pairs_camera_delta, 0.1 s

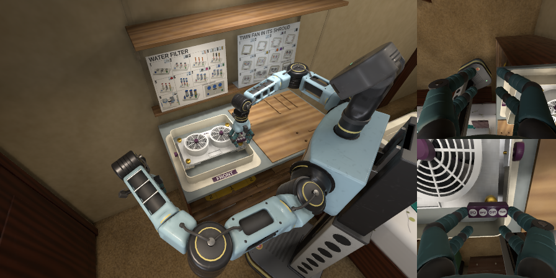R 165 9 991, 10 75 66, 94 -29 19, 60, tips 18 -36 131, 19 40 131, -19 30 131, -19 -32 131. L -175 216 711, 22 64 74, -33 -67 67, 32, tips 19 24 131, 19 -24 131, -19 -24 131, -19 24 131. Base. Camera 828, -6 -69 -72

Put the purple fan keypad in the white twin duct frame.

R: position x=-69 y=+27 z=-21 rotation rx=+0.1 ry=-1.0 rz=+0.1 grip=-15 thumb thumb_x=+0 thumb_y=+10 thumb_z=-1 index index_x=+0 index_y=-16 index_z=-2 middle middle_x=+0 middle_y=-8 middle_z=-1 ring ring_x=+0 ring_y=+8 ring_z=-1 | L: position x=+0 y=+0 z=+0 rotation rx=+0.0 ry=+0.0 rz=+0.0 grip=+1 thumb thumb_x=+0 thumb_y=+0 thumb_z=+0 index index_x=+0 index_y=+0 index_z=+0 middle middle_x=+0 middle_y=+0 middle_z=-1 ring ring_x=+0 ring_y=+0 ring_z=+0 | base forward=+0 left=+0 turn_left=+0.0
